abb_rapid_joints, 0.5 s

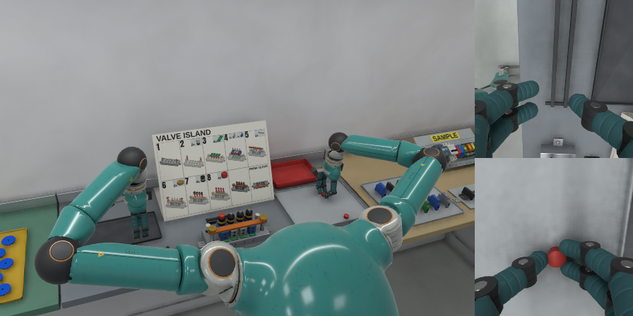R joints 107 92 -85 107 99 -77 38, 488 -351 22, 3 0 -100, 100 2 3, 10, tips 0 -14 146, 12 13 147, -12 14 147. L joints 144 112 -99 125 -68 97 42, 362 365 154, 0 0 -100, 100 0 0, 28, tips 0 23 145, 12 -22 147, -12 -23 147. Torso joints 393. Base. Camera -485 438 982, 76 -32 -57, -35 -94 7
T_ROB_R: MoveAbsJ [106.7,91.6,-84.6,107.5,98.6,-77.3,38.2], vmax, fine, tool0;
T_ROB_R: g_MoveTo 10.2;
T_ROB_R: Set_thumb [0.0,-13.9,146.1];
T_ROB_R: Set_index [11.5,13.3,146.8];
T_ROB_R: Set_middle [-11.5,13.6,147.3];
T_ROB_L: MoveAbsJ [143.8,112.1,-99.4,125.5,-68.0,97.3,42.5], vmax, fine, tool0;
T_ROB_L: g_MoveTo 28.3;
T_ROB_L: Set_thumb [0.0,23.1,145.0];
T_ROB_L: Set_index [11.5,-21.9,146.7];
T_ROB_L: Set_middle [-11.5,-22.7,146.6];
Set_torso [393.3];
Set_base [0.0,0.0,0.0];

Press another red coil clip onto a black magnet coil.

T_ROB_R: MoveAbsJ [108.8,92.4,-82.6,107.2,100.5,-81.1,37.7], vmax, fine, tool0;
T_ROB_R: g_MoveTo 0.0;
T_ROB_R: Set_thumb [0.0,-1.3,140.8];
T_ROB_R: Set_index [11.5,5.1,142.6];
T_ROB_R: Set_middle [-11.5,3.3,142.7];
T_ROB_L: g_MoveTo 28.6;
T_ROB_L: Set_thumb [0.0,22.3,144.9];
T_ROB_L: Set_index [11.5,-22.3,146.8];
T_ROB_L: Set_middle [-11.5,-22.8,146.5];
Set_base [0.0,0.1,0.0];
